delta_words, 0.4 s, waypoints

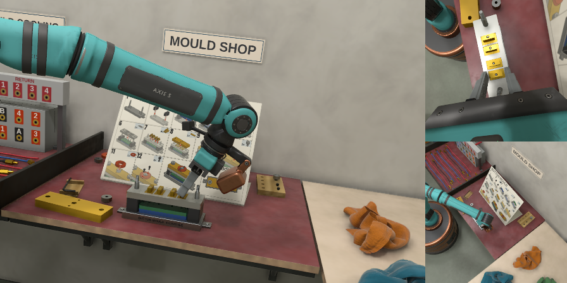R -29 353 898, -46 89 7, 16 0 99, 36. Base. Camera 444, 3 24 97, 99 -11 0

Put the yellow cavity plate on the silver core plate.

R left 68 up 28 near 25 tipnear 1 cw 2 tipright 7 B500500500
